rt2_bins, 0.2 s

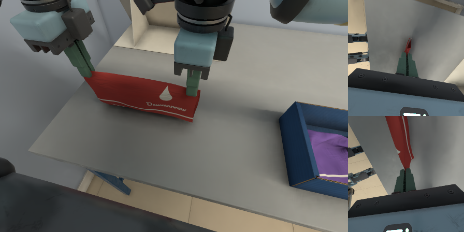R 453 37 139, 0 0 -100, 100 0 0, 2. L 451 264 140, 0 -1 -100, 100 1 0, 2. Base. Head 14 55. Camera 230 18 361, 56 14 -82, 24 -97 0

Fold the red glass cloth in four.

0 128 128 128 128 128 128 251 128 128 128 128 128 128 254 128 128 128 128 128
